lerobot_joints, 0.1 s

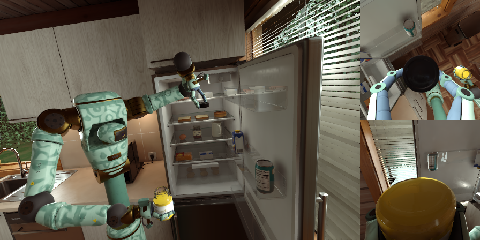R joints 20 28 -57 93 19 8 -77, 397 41 1289, 62 79 0, -79 62 0, 30, tips 0 -25 95, 0 16 94. L joints 112 61 -81 108 90 -107 148, 379 253 1583, 31 14 -94, 22 -97 -7, 43, tips 0 28 96, 0 -25 96. Torso joints 810. Camera 791 -221 1661, -74 64 -20, 67 73 -12
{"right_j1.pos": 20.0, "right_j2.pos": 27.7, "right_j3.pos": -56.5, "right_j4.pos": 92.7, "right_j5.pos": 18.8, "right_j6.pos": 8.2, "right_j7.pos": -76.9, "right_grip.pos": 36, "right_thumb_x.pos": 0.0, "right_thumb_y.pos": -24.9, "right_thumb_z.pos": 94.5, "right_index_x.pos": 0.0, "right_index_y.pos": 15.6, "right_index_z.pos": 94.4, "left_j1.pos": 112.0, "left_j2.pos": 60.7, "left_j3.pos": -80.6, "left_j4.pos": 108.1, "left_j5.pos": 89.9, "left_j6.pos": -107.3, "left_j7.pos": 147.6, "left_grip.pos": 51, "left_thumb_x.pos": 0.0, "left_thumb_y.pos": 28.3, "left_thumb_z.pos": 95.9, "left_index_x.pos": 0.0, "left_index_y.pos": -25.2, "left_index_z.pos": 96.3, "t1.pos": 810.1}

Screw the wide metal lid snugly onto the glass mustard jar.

{"right_j1.pos": 20.0, "right_j2.pos": 27.8, "right_j3.pos": -56.5, "right_j4.pos": 93.0, "right_j5.pos": 18.8, "right_j6.pos": 7.9, "right_j7.pos": -76.9, "right_grip.pos": 18, "right_thumb_x.pos": 0.0, "right_thumb_y.pos": -0.2, "right_thumb_z.pos": 86.7, "right_index_x.pos": 0.0, "right_index_y.pos": -20.4, "right_index_z.pos": 71.3, "left_j1.pos": 108.2, "left_j2.pos": 56.4, "left_j3.pos": -81.0, "left_j4.pos": 114.0, "left_j5.pos": 91.7, "left_j6.pos": -102.7, "left_j7.pos": 151.0, "left_grip.pos": 33, "left_thumb_x.pos": 0.0, "left_thumb_y.pos": -7.4, "left_thumb_z.pos": 80.3, "left_index_x.pos": 0.0, "left_index_y.pos": 19.2, "left_index_z.pos": 66.5, "t1.pos": 810.0}
